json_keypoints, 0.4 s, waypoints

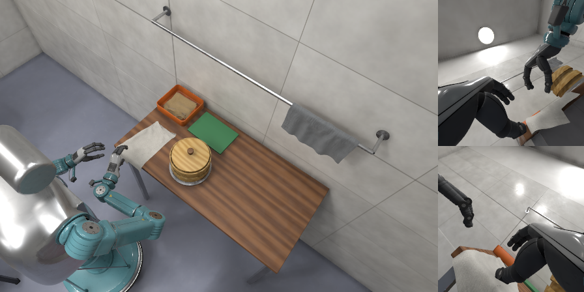R 430 66 63, 73 29 -62, 57 24 79, 52, tips 15 13 125, 21 80 126, 4 81 126. L 383 179 25, 83 -48 -28, -24 13 -96, 53, tips 15 -13 124, 21 -81 126, 4 -81 126. Base. Camera 120 -666 1372, 42 27 -87, 61 -79 6
{"right": {"points": [342.1, 30.4, 136.8, 409.1, 57.0, 34.3, 450.2, 74.1, 91.0], "thumb": [15.5, 13.3, 124.8], "index": [21.5, 80.2, 125.6], "middle": [4.1, 80.6, 125.6]}, "left": {"points": [283.2, 236.8, 58.3, 374.2, 184.2, -10.2, 392.0, 174.3, 60.3], "thumb": [14.5, -12.8, 124.4], "index": [21.5, -81.1, 125.6], "middle": [4.2, -81.3, 125.6]}, "base": [0.0, 0.0, 0.000]}

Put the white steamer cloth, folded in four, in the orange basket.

{"right": {"points": [418.1, 36.6, 153.7, 463.9, 59.2, 39.3, 512.6, 83.4, 86.0], "thumb": [15.4, 13.6, 124.8], "index": [21.5, 80.0, 125.6], "middle": [4.1, 80.4, 125.6]}, "left": {"points": [283.3, 236.8, 58.3, 374.3, 184.1, -10.1, 392.1, 174.3, 60.3], "thumb": [14.7, -12.5, 124.4], "index": [21.4, -81.3, 125.6], "middle": [4.2, -81.5, 125.6]}}
